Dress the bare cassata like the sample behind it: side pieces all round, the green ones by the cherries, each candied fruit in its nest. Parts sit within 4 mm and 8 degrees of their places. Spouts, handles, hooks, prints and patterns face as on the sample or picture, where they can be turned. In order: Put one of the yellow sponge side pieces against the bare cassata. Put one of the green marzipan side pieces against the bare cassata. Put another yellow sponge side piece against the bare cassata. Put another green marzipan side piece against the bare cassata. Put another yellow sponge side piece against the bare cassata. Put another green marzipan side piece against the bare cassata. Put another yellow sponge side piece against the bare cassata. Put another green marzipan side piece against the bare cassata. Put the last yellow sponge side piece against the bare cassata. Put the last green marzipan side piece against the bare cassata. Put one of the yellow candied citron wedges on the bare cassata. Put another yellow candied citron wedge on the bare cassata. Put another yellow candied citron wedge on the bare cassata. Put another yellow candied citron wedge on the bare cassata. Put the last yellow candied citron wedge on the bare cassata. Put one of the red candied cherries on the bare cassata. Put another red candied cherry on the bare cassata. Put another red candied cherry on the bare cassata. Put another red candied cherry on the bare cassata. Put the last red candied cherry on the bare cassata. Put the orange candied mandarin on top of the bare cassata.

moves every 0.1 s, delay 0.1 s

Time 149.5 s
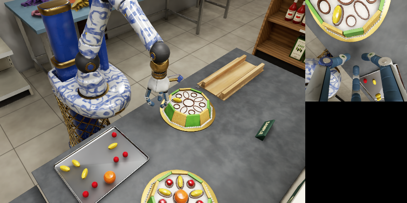C544 R502680430501600500470501405033t500475647i521512646m479512647e453579484

R446500460499509501500e487496485
R446500460499509501500e492497484
R447500460500509501500e498499484
R447500459500509501500e504502482
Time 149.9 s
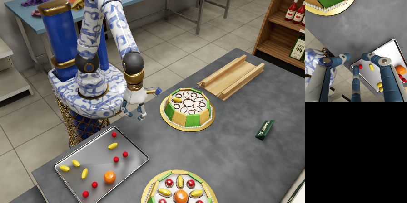C544 R478680413501600500458501409033t500475647i521512646m479512647e447576477

R447500459499509501500e509505479
R447500459499509501500e512506475
R447500459499509501500e513509470
R446502459499508501500e512512464
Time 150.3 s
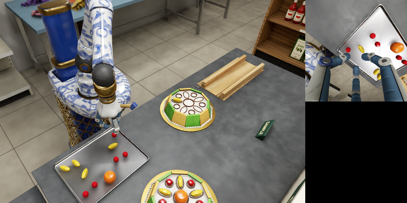C544 R456680396501600501446501416033t500475647i521512646m479512647e450578467

R447507460499507501500e510515458
R450514462499507500500e507518453
R458527468499507500500
R467537475499505501500
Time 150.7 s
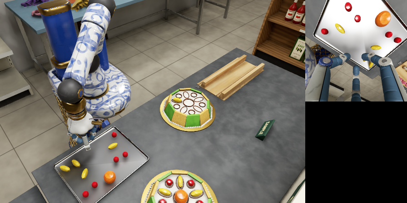C544 R433683379501600501437501423033t500475647i521512646m479512647e454584450

R479534484499503501500
R489524491499502500500
R496512497
hold
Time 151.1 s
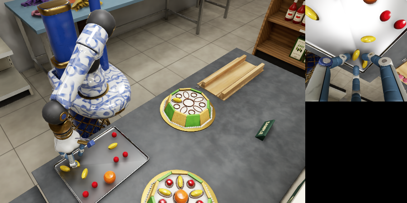C544 R423696372500600500432500426033t500475647i521512646m479512647e454592435

hold
hold
R499504499500497500500
R499508499500494500500
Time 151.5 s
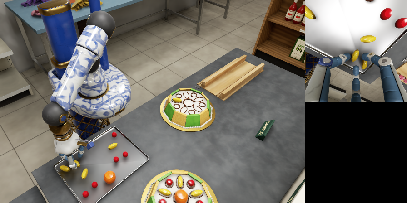C544 R423697372500600500432500426033t500475647i521512646m479512647e454592435

R499512500500492500500
R499513500500493500500t500504500i498499500m502499500
R499511500500496500500t500506500i496498500m504498500
R500507500t500506500i496498500m504498500
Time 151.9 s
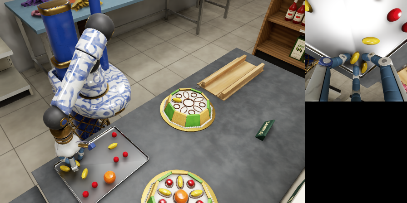C544 R422702371500600500440500420032t500476647i521512646m479512647e454594432

R500503500t500506500i496498500m504497500
R500501500t500506500i496498500m504497500
Rt500501499i496497500m500500499
Rt500504498i497497498m504497498
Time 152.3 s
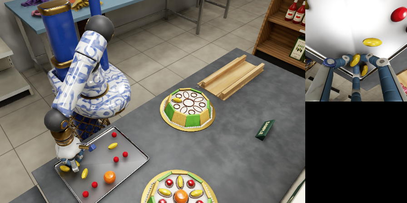C544 R422703372500600500441500419022t500482648i516510647m483510647e454594431

Rt500507496i494496496m508495496
hold
R500499500m507496497
R501493501m506495497
R502483501t500506498
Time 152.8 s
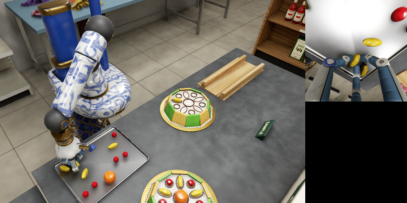C544 R422704371500600500441500419020t500483646i515510646m484510646e454594431

R505468504500498500500
R512457507500496500500
R525457516500494500500e501480538
R539466524500492500500
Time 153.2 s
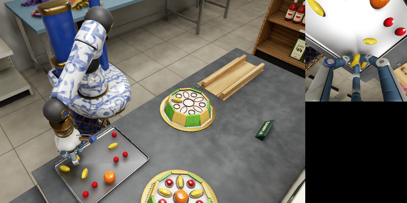C544 R425691373500600500443500418020t500483647i515510646m484510646e452588439

R550481531501490501500
R554493534501488501500
R555498534501487500500
R555499534501487499500
